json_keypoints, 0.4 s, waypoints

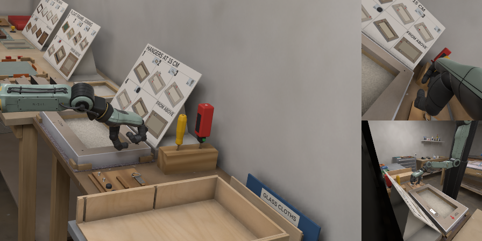R 528 -258 70, 26 -13 -96, 91 -29 29, 9, tips 22 36 129, 23 76 130, 8 52 89, -14 48 80. Camera -582 -1372 783, 72 60 -36, 67 -73 12
{"arm": {"points": [496.0, -242.7, 184.9, 514.4, -253.6, 66.0, 540.8, -262.0, 74.3], "thumb": [22.2, 36.3, 128.7], "index": [23.4, 76.4, 130.5], "middle": [8.1, 52.2, 89.0], "ring": [-13.6, 48.4, 79.7]}}

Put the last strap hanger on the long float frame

{"arm": {"points": [467.5, -355.4, 175.8, 462.0, -354.0, 55.1, 489.9, -362.8, 57.2], "thumb": [22.3, 36.1, 128.8], "index": [23.2, 76.8, 131.2], "middle": [8.1, 52.3, 89.2], "ring": [-13.7, 48.4, 79.0]}}
